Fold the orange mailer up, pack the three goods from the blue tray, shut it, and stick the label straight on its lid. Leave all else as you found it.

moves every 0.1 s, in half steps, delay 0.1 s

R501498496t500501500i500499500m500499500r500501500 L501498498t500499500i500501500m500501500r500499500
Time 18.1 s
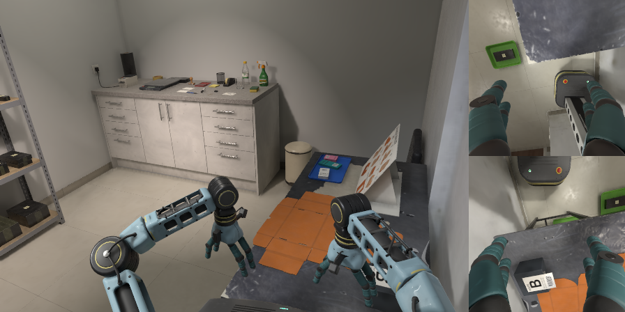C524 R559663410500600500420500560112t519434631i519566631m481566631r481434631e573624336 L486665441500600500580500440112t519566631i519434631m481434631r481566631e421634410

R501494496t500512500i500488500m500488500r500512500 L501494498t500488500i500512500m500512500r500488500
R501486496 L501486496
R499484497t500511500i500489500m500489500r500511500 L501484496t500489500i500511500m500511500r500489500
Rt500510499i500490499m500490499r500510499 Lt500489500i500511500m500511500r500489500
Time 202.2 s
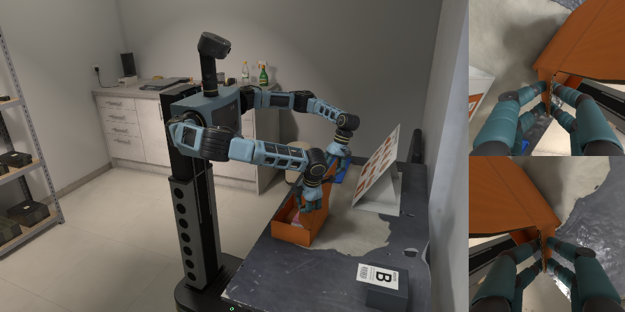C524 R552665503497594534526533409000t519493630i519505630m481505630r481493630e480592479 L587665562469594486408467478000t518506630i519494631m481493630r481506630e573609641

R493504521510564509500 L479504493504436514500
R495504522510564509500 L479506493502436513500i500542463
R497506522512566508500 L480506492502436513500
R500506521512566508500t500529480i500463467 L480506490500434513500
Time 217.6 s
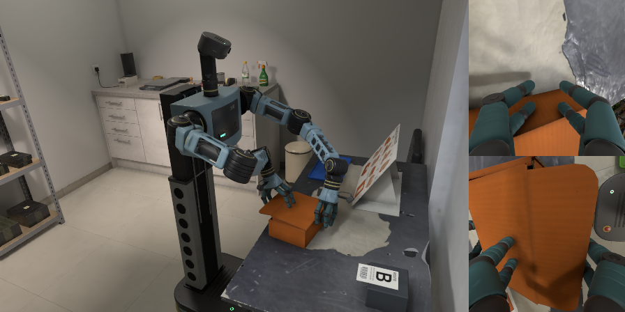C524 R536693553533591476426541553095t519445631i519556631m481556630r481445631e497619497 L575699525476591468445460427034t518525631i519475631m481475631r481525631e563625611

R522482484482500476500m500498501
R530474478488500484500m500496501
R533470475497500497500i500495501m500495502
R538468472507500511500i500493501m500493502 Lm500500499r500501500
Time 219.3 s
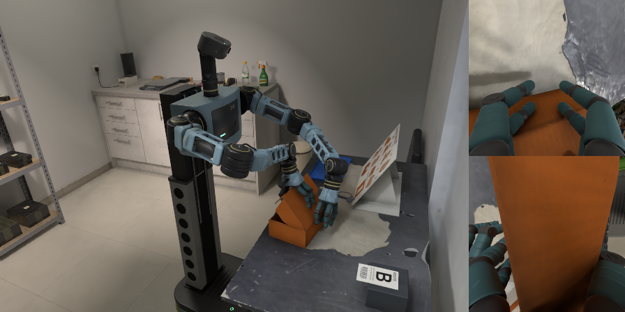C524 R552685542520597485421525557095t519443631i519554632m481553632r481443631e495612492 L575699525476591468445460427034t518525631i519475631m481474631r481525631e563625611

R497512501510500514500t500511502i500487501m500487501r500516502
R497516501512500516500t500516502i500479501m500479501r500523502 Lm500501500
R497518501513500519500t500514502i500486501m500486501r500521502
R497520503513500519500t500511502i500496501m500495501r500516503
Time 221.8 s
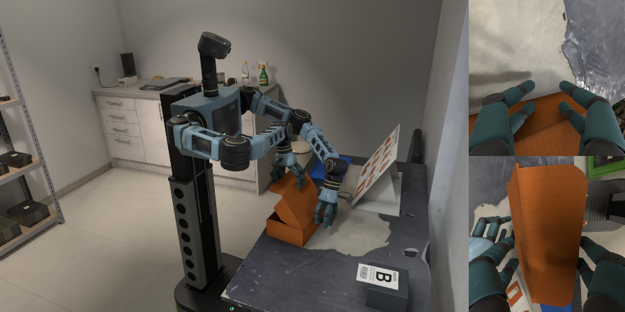C524 R544660547505600497419506558092t518446631i519554631m481554631r481446631e494603490 L575698525476591468445459427034t518525631i519475631m481474631r481526631e563624611

R539476475515500519500
R524490484507500511500
hold
hold
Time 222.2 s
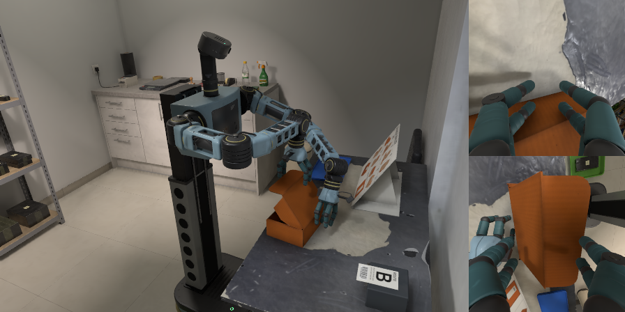C524 R549657544495600503419494558093t518445631i519554631m481554631r481446631e495603491 L575699525476591468445459427034t518525631i519475631m481474631r481526631e563624611

hold
hold
hold
hold
R499500502
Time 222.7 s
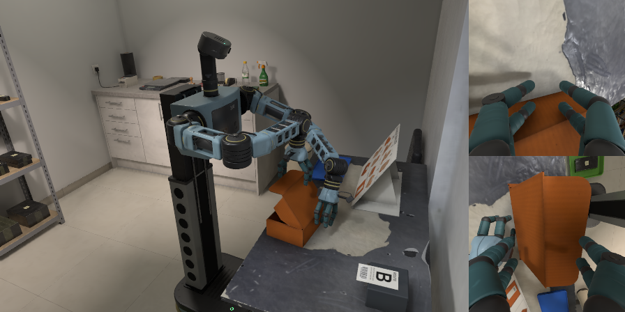C524 R549657544495600503419495558093t518445631i519554631m481554631r481446631e495603491 L575699525476591468445459427034t518525631i519475631m481474631r481526631e563624611

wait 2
R497500501
hold
R497500501
hold
R497510501 L497500503
R496530501499500497500 L495500509500498500500
R491548503 L494500513500496500500
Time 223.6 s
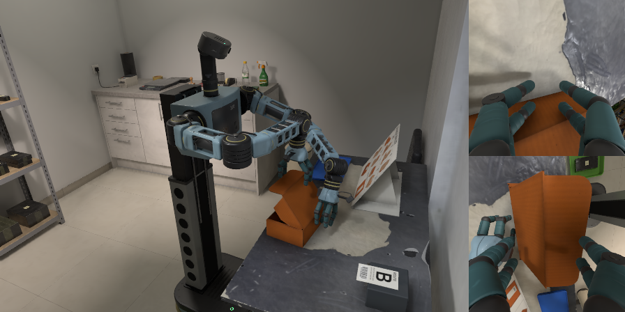C524 R549658544495600503419495558093t518445631i519554631m481554631r481446631e495603491 L575699525476591468445459427034t518525631i519475631m481474631r481526631e563625612

R485556508 L493498515500496500500
R480558510499500497500 L494498513500496500500
R482560511
R487562508
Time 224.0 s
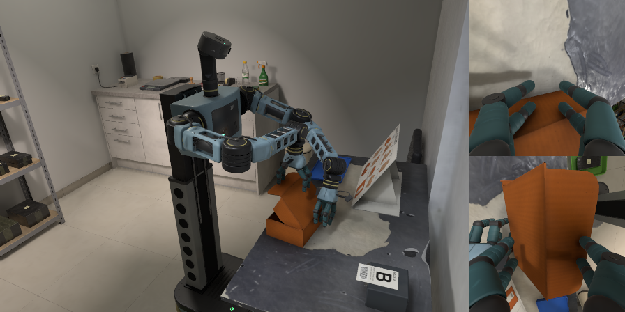C524 R547667545497600502418496558093t518445631i519555631m481555631r481446631e494608491 L574699527476591467447459425034t518525631i519475631m481474631r481526631e564624615

R492564504
R501564498
R509562492499500497500
R511550491497500497500i500498500
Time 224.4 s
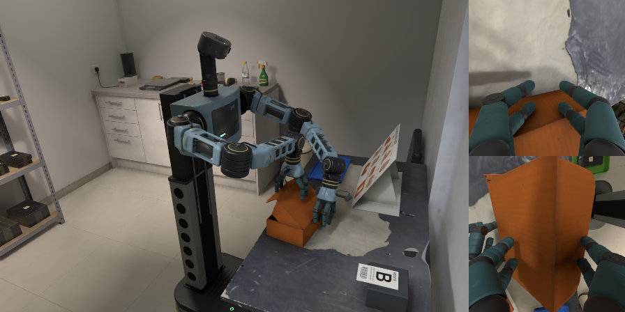C524 R546678546497600502418496558095t518445631i519556631m481556631r481446631e494612492 L574699527476591467447459425034t518525631i519475631m481474631r481526631e564624615

Rm500497501
Ri500496501
Rm500495501
R500502500 Lm500500499
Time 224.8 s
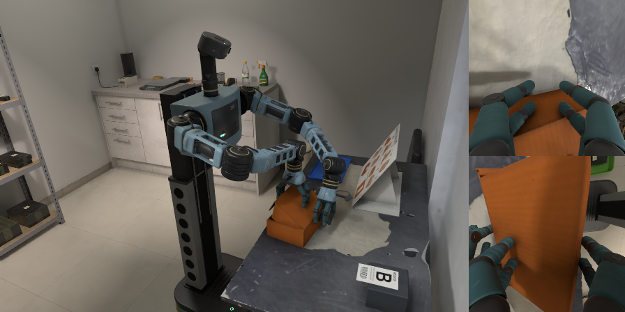C524 R548683545498600501418497558095t518445631i519557631m481557631r481446631e495614492 L574699527476591467447459425034t518525631i519475631m481474631r481526631e564624615

Ri500495501m500495501
Rm500495501 Lr500499500
Ri500495501m500494501
hold
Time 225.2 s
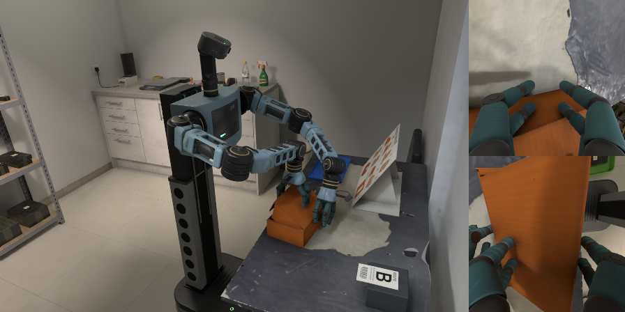C524 R548683545498600501418498558094t518445631i519556631m481556631r481446631e495614492 L574699527476591467447459425034t518525631i519475631m481474631r481526631e564624615

Ri500495501
hold
Rm500495501
R503500497
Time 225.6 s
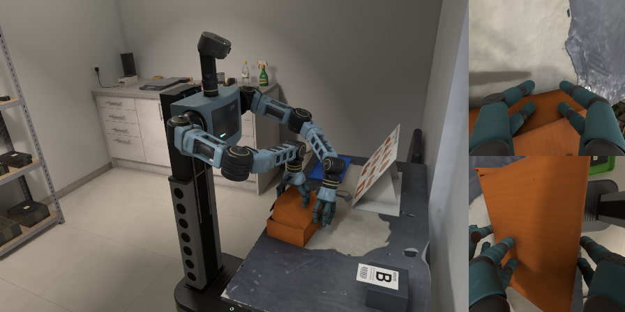C524 R548683545498600501418498558093t518445631i519555631m481555631r481446631e495614492 L574699527476591467447459425034t518525631i519475631m481474631r481526631e564624615

R509506492500498500500m500495501
R509512490499498497500 Lm500501501
R506516494494498492500e502496501
R498518499490500484500
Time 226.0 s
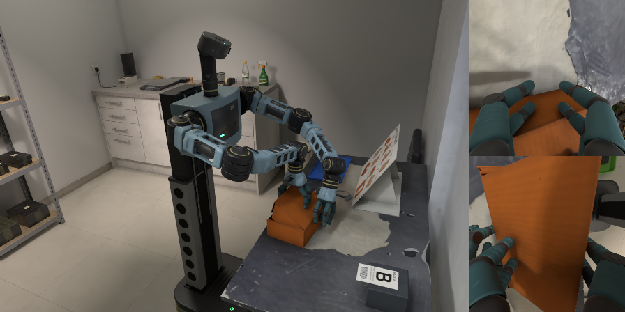C524 R549685544499600500418499557093t518445631i519554631m481555631r481446631e495614493 L574699527476591467447459425034t518525631i519475631m481474631r481526631e564624615

R492518504488500479500 Lr500499499
R487516507486500479500
R487514508487500481500
R487510508488500484500m500495501
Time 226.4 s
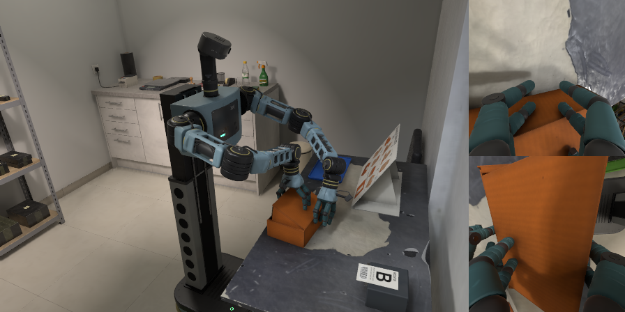C524 R548687545509599493418512557092t518445631i519554631m481554631r481445631e495614492 L574699527476591467447460425034t518525631i519475631m481475632r481525631e564624615

hold
hold
Rm500496501 Lm500501499
Ri500498500
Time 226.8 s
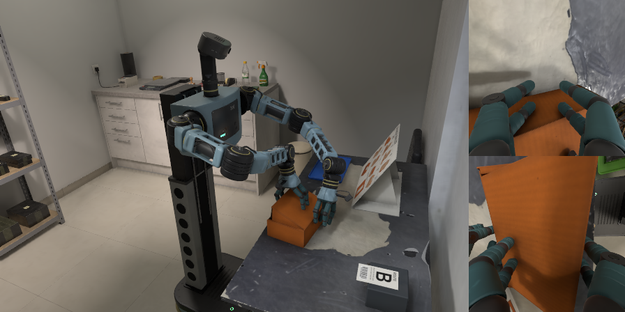C524 R547688545514599490419517556092t518445631i519553631m481553631r481445631e495614492 L574699527476591467447460425034t518525631i519475631m481475631r481525631e564624615

Rm500497501
R498498499500500500500t500497500i500501500m500500501r500497500
R495500503503498505500i500502500m500501501 Lr500500501
R490500505507498511500i500503501m500501501
R484502510510498514500i500502500m500501500
R481500513510498516500i500502500m500502499 L499494502m500499500
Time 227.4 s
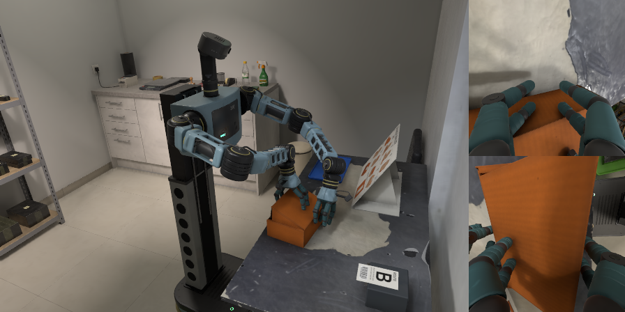C524 R546688546510599493418512556098t518442630i519556632m481555632r481441631e494614492 L574699527476591467447459425034t518525631i519475631m481475631r481525631e564624615

R471480518506500508500t500501501m500502499 L507462498
R458456527501500503500t500502501m500502499r500503501 L515424498501498498500
R439444542t500503501r500504501 L523398520500496494500
R423450551501500503500t500501501r500502501 L526392552502496488500
